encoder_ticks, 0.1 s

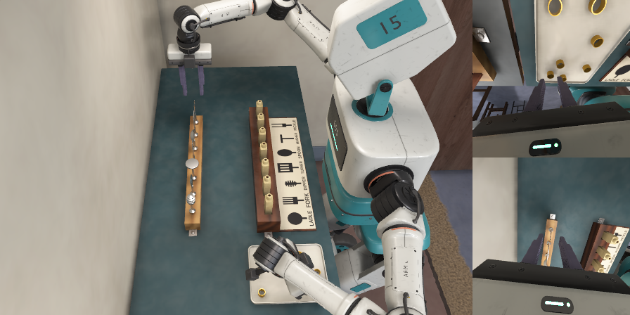R joints 126 37 -123 71 -61 91 -64, 541 -302 179, 0 0 -100, -100 0 0, 42. L joints 116 79 -122 125 -62 98 -120, 216 308 41, -51 -14 -85, 26 -97 0, 32. Torso joints 255. Base. Camera 438 804 1106, -2 -66 -75, -100 3 0
3482,2473,650,2856,1356,3086,1316,42,3368,2941,657,3474,1343,3160,683,32,255,0,0,2048

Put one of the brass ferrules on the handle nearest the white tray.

3483,2473,650,2858,1356,3085,1317,42,3347,2937,649,3474,1322,3138,684,32,255,0,0,2048
